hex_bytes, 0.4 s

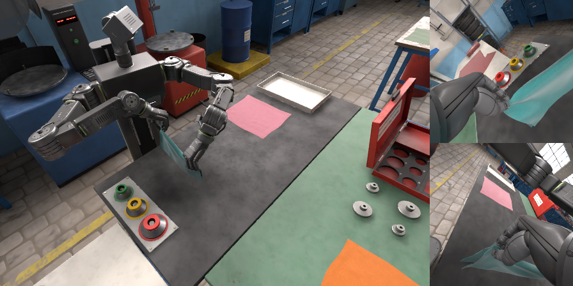R -253 680 814, 2 100 1, 94 -2 34, 0, tips 13 23 104, 18 34 102, 3 35 104, -10 38 103, -23 39 92. L -109 681 593, -2 100 -1, 76 2 65, 0, tips 14 -33 103, 20 -42 106, 3 -42 104, -11 -38 102, -24 -40 92. Base. Camera 1659, -3 69 72, 100 4 0

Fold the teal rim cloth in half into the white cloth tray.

7FC8038017F980181AFFF8008008008008008008008008008008008008008008007FE807805800800800FFF800800800800800800800800800800800800800800800800800800
